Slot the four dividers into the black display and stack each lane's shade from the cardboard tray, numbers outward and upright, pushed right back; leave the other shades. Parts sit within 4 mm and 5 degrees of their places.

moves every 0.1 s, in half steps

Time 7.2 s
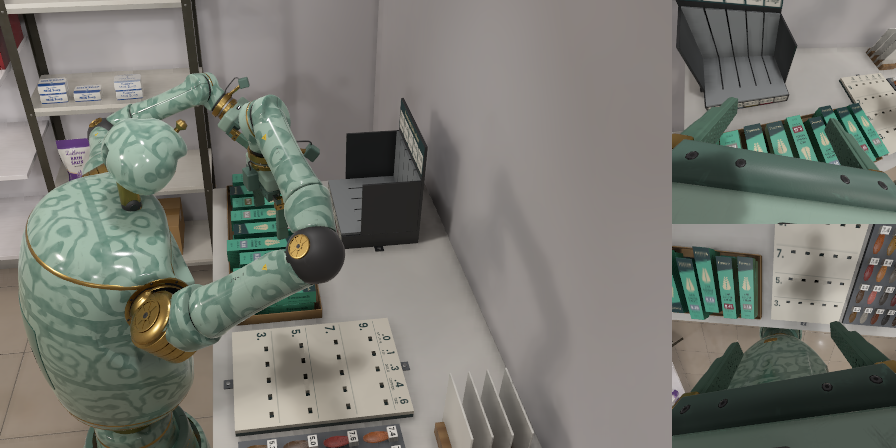C537 R465703521500600500544500410110e488672457 L455726634578557475470500405110e347727644

L499500497500504500500
hold
hold
hold
R498496499 L498494499
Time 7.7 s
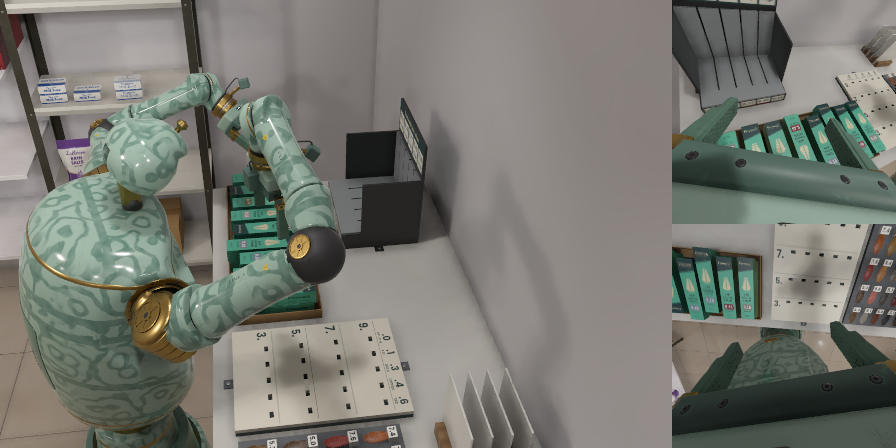C537 R465703522500600500544500410110e488672457 L455726634578557474468500405110e347727644

R496482499e490476494 L498480499e488464498
R494464498501500498500e480454490 L496462499501500498500e486440497
R495452496e478448489 L495450496e494448498
R498450499e480450492 L499450497e508466501
R502458501e485454494 L504458501e511474500
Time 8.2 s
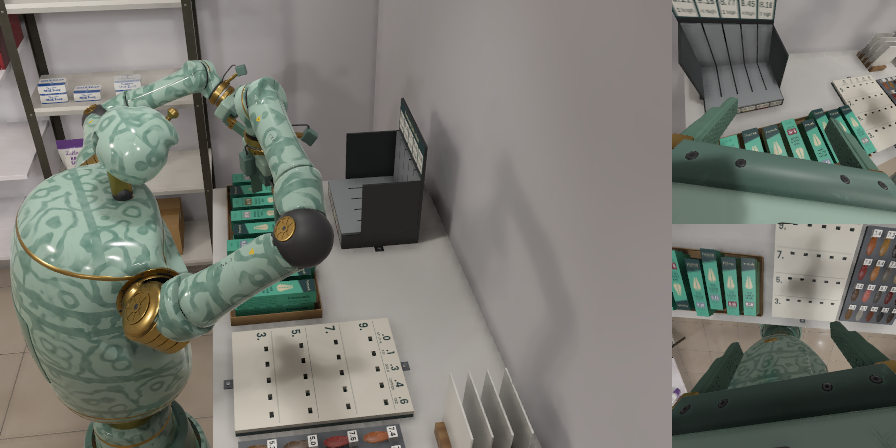C537 R464694521501600500544500410110e483661455 L454717634578557474468500405110e346716644

R504466501e490460494 L504466501e505470498
R502478501499500502500e495468496 L501478498e501470498
R500492500 L501492498501500503500e503486499
hold
hold
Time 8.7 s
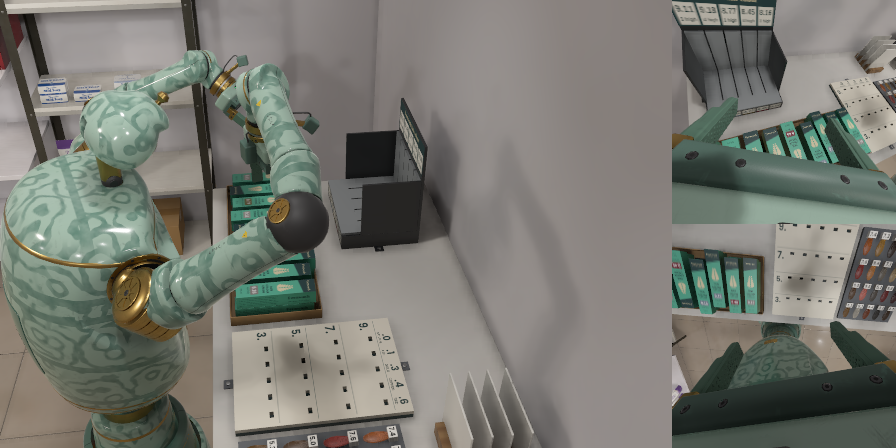C537 R465688521500600500544500410110e482654454 L454711634577558474468500405110e347711644

hold
hold
L498498499 B500500499
B500499493
L500500500 B501498484
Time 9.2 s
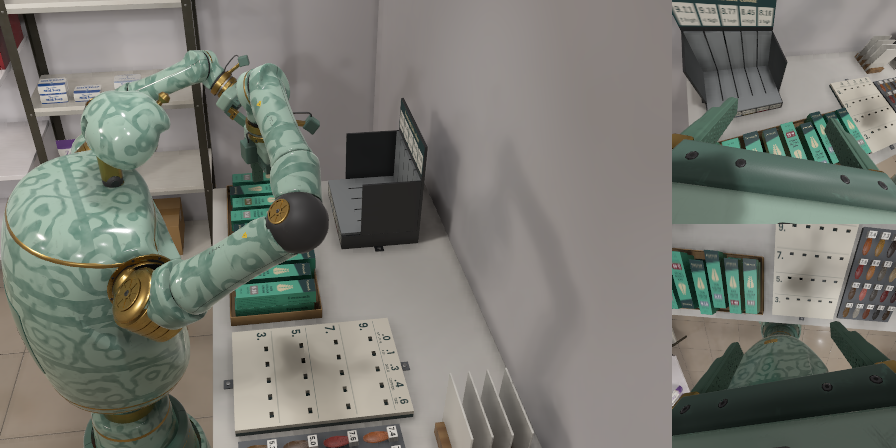C537 R465688521500600500543500410110e482654453 L456712634577558473467500406110e349711644

B501496475
B501495466
B502494458
B502493451
B502492442
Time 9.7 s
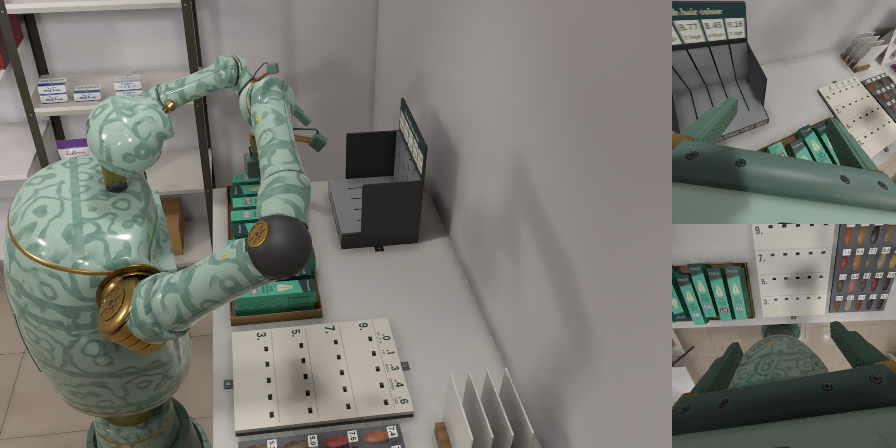C537 R468688506500600500530500405110e475654437 L475712619573558463454500411110e370711644

B502491436
B502490431
B502489427
B503489423
B503489421
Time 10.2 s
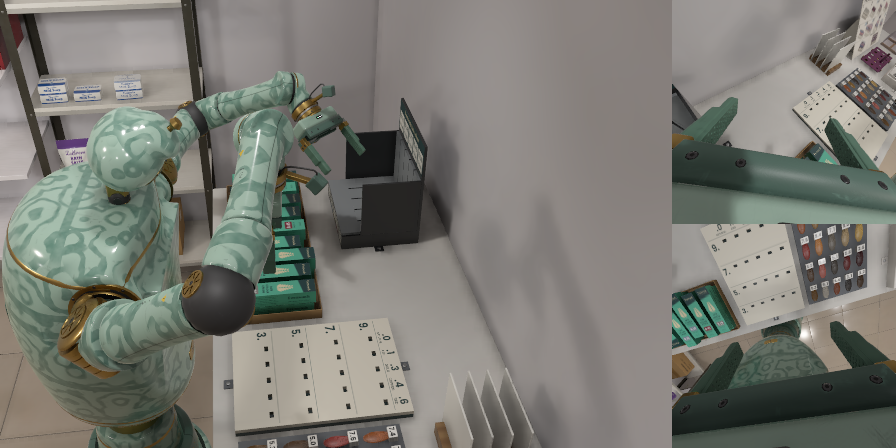C537 R468688478500600500504500400110e456654409 L505712585560558445432500427110e410711637

B503488420
B503488421
R498498499 B502489421
B502489424
B503490428
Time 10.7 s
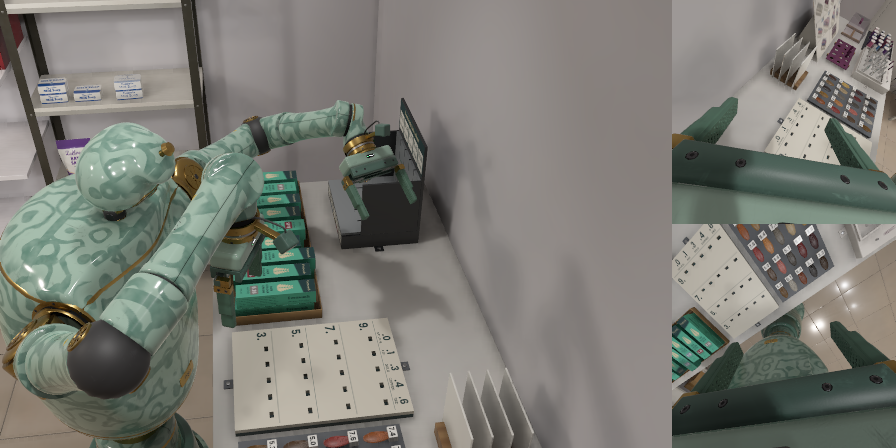C537 R459688447500600500474500404110e427654385 L526712538541558429413500450110e452711616

B502491432
B502491438
B502491444
B502493452
B502494459
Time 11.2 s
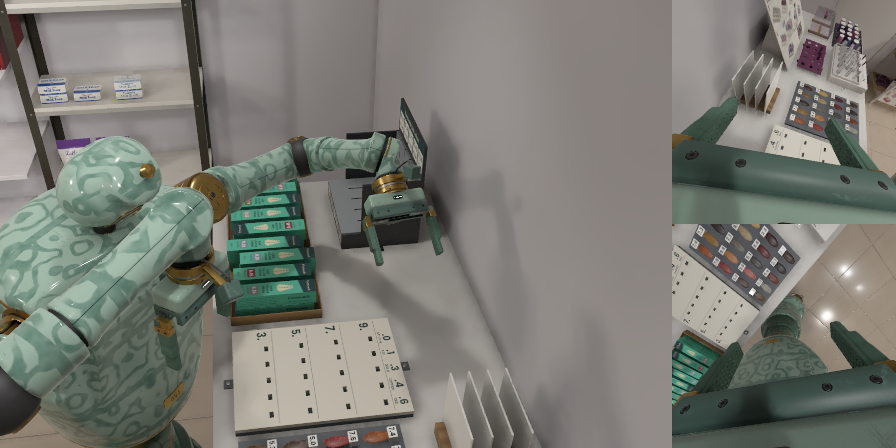C537 R446688426500600500452500412110e401654373 L532711499523558422404500471110e478711593

B501495468
B501497476
B501498486
hold
hold
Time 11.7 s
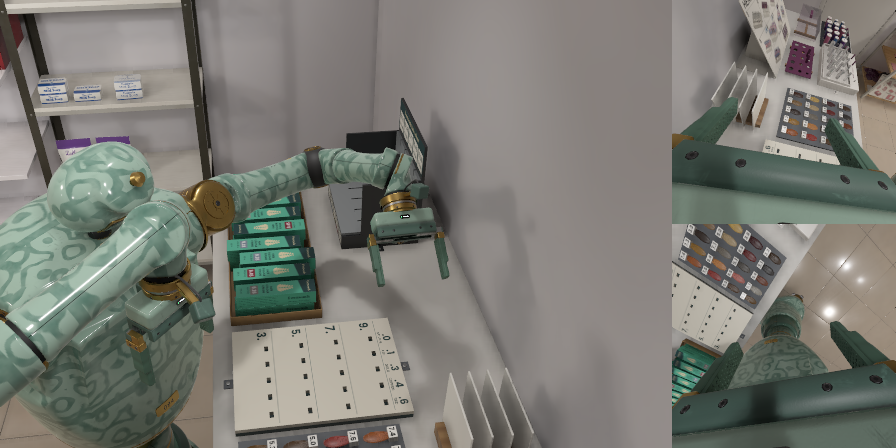C537 R441688420500600500446500416110e391654371 L532712486517558420402500479110e485711583

hold
hold
hold
L506512496504502501460
L514530491508502501460
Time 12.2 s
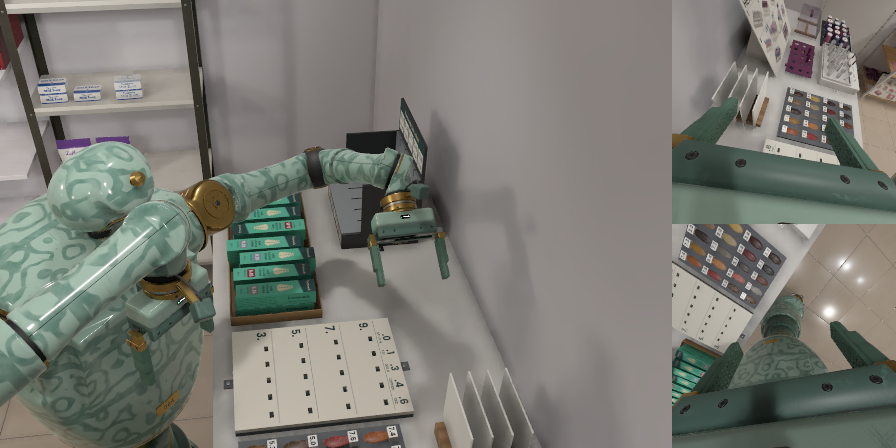C537 R441688420500600500446500416110e391654371 L533712486517559421402500479105e486712583

L526550482514504501460
L537566478520504504460
L545584472526506506460
L550592472528506505484
L546584475527506502500
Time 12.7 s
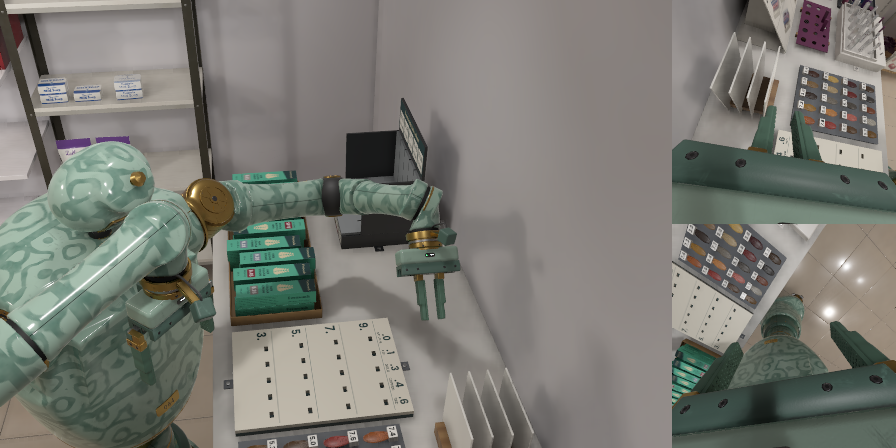C537 R441688420500600499446500416110e391654371 L544732481510574433401499484020e496722567

L538570478523504502500
L527550485514502501500
L516530493509500499500
L507514498505500498500
hold
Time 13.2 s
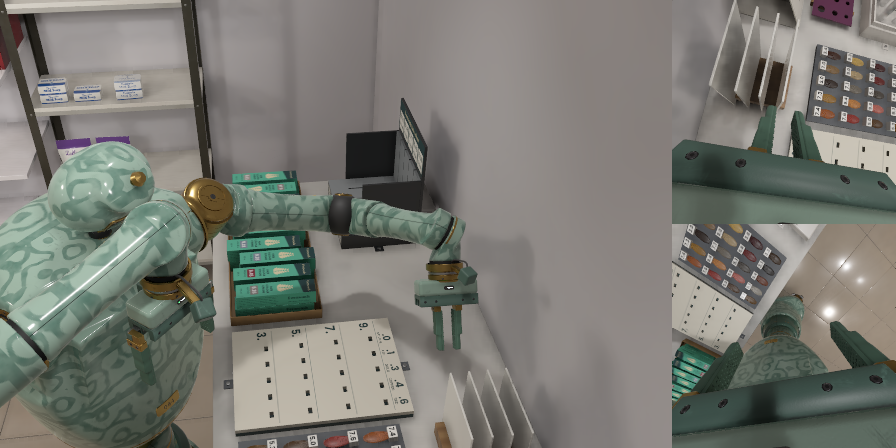C537 R441688420500600500446500416110e391654371 L550745477507582443401500487020e500725557

hold
L501510492
L503522482
L505534472503500499500
L504540467
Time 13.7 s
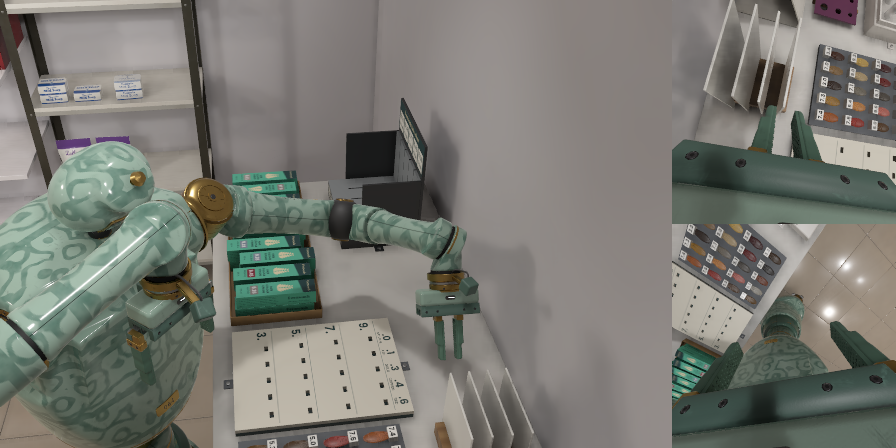C537 R441688420500600500446500416110e391654371 L551748474508582443401500487020e500727554

L505542465
L504544467
L503544469501500498500
L503542469
L503534475
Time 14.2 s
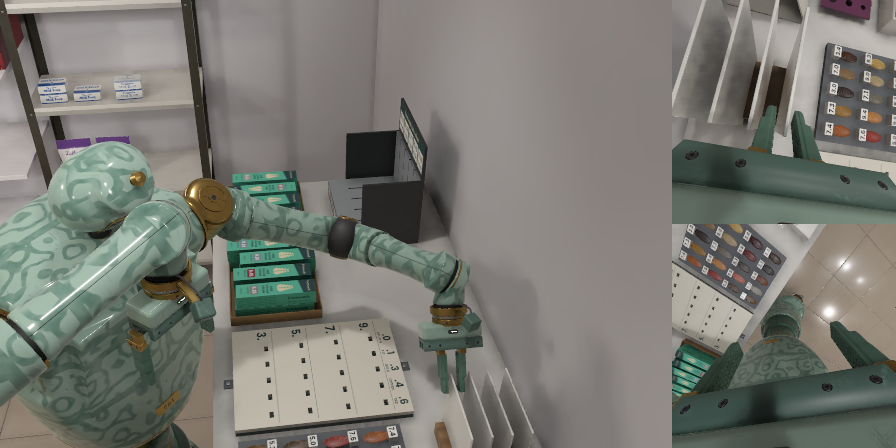C537 R441688420500600500446500416110e391654371 L553762464508583444401501487020e500733545

L500526483
L499512491
L499502497500500500480
hold
L500500500
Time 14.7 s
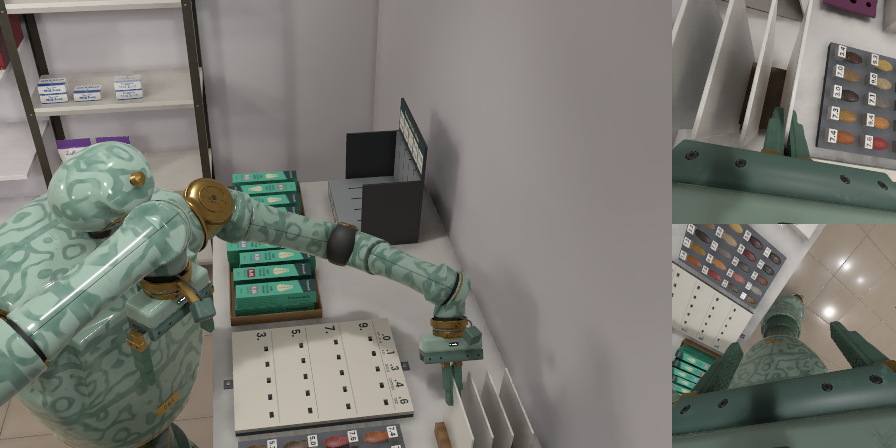C537 R441688420500600500446500416110e391654371 L553765462508583444401501487004e500735543

hold
hold
L500482500
L500460500
L500432506
